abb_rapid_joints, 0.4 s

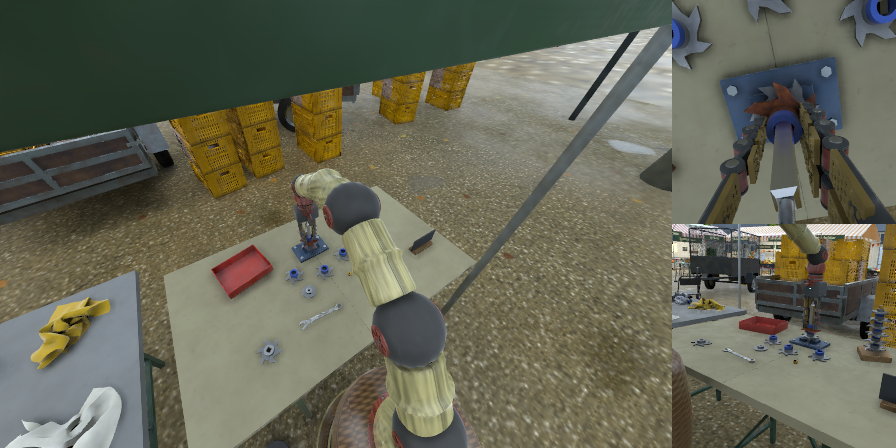R joints -9 35 23 64 1 57 -1, 741 122 91, 0 1 -100, -18 98 1, 32. Torso joints 163. Base. Camera 59 173 856, 68 -18 -71, -25 -97 0
MoveAbsJ [-9.5,35.3,22.8,64.2,0.6,57.0,-1.0], vmax, fine, tool0;
g_MoveTo 32.0;
Set_torso [162.9];
Set_base [0.0,0.0,0.0];

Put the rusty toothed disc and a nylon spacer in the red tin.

MoveAbsJ [-9.4,33.8,21.7,64.2,0.6,59.6,-1.0], vmax, fine, tool0;
g_MoveTo 0.0;
Set_base [0.1,0.0,0.0];
